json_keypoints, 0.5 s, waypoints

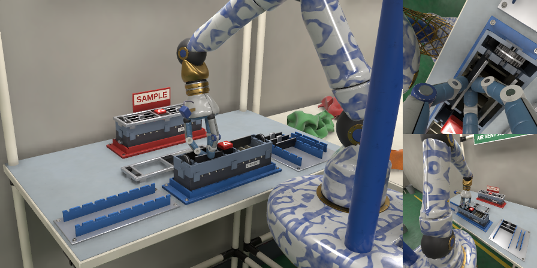R 368 180 101, -31 2 -95, 95 0 -31, 3, tips 0 -11 147, 7 6 147, -7 5 148. Base. Camera -449 839 563, 73 -57 -37, -61 -79 2
{"arm": {"points": [405.1, 177.9, 215.2, 356.7, 179.7, 104.8, 378.9, 179.7, 97.6], "thumb": [0.0, -11.1, 147.1], "index": [7.3, 5.7, 147.0], "middle": [-6.9, 5.4, 147.7]}, "base": [0.0, 0.0, 0.000]}

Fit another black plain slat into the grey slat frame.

{"arm": {"points": [405.1, 177.8, 215.5, 351.4, 179.6, 106.8, 384.1, 179.6, 96.1], "thumb": [0.0, -15.2, 147.2], "index": [11.4, 7.7, 146.8], "middle": [-13.1, 8.7, 147.1]}, "base": [0.0, -0.1, 0.000]}
